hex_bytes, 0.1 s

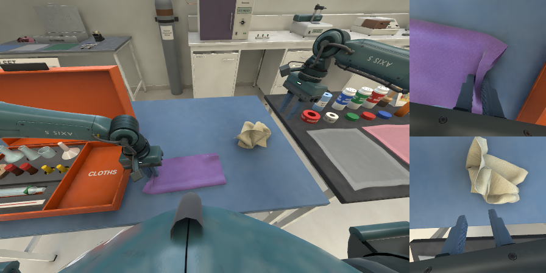R 289 298 407, -16 99 -5, -24 1 97, 35. L -183 443 249, 5 100 1, -99 5 -9, 14. Base. Head -5 46. Camera 456, 0 72 70, 100 0 0

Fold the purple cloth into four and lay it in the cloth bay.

800800800800800800AD9800800800800800800E83800800800800800
